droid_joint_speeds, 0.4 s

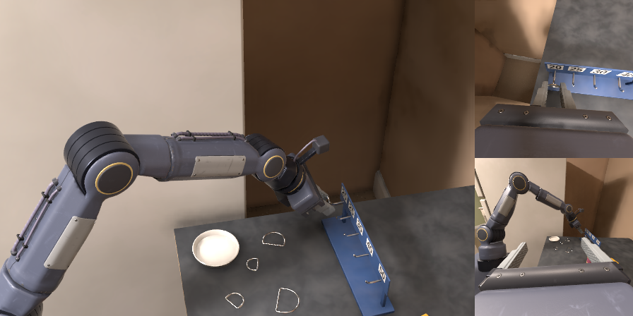R joints 12 20 -1 97 63 89 55, 447 -117 253, 0 100 -7, 100 1 8, 110. L joints -9 38 -33 78 11 27 157, 666 362 82, 60 9 -80, 6 -100 -6, 23. Torso joints 436. Camera 282 -603 1232, 15 69 -70, 97 -23 -2

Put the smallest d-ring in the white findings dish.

[0.00, 0.00, 0.00, 0.00, 0.00, 0.00, 0.00, 0.00, -0.03, -0.04, -0.02, 0.04, -0.01, 0.01, 0.01, 0.80, 0.000]
